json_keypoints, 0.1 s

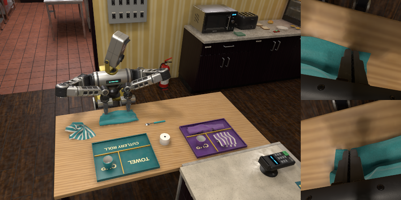R 258 -94 15, 0 0 -100, 0 100 0, 1. L 256 83 15, 0 0 -100, 0 100 0, 2. Base. Camera 1707 -229 1178, -77 26 -58, 29 95 4
{"right": {"points": [257.7, -93.9, 135.1, 258.2, -104.5, 15.1, 258.2, -83.0, 15.1]}, "left": {"points": [256.0, 82.4, 135.1, 256.4, 93.9, 15.2, 256.4, 71.9, 15.1]}, "base": [0.0, 0.0, 0.000]}

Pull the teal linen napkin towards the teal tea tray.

{"right": {"points": [262.0, -92.5, 151.1, 261.2, -103.7, 31.1, 261.2, -81.1, 31.1]}, "left": {"points": [261.1, 81.6, 150.1, 260.0, 93.7, 30.2, 260.0, 70.6, 30.1]}}
